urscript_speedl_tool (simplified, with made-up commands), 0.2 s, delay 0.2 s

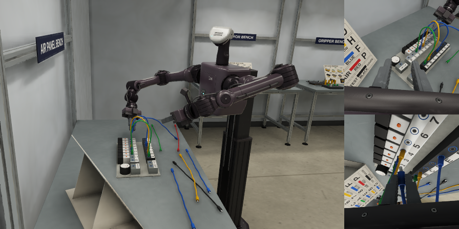R -205 597 1602, 12 73 -67, 81 32 50, 12. L -1 396 1194, -69 47 54, 61 0 79, 33. Base. Camera 742, 2 30 95, 100 -5 0

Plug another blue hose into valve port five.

right: speedl(in_tool([0.048, 0.008, 0.085, 0.08, 0.02, 0.85]), a=5)
right: rq_move(255)
left: speedl(in_tool([0.000, 0.000, 0.000, 0.00, 0.00, 0.00]), a=5)
left: rq_move(178)
set_base([0.000, 0.000, 0.00])
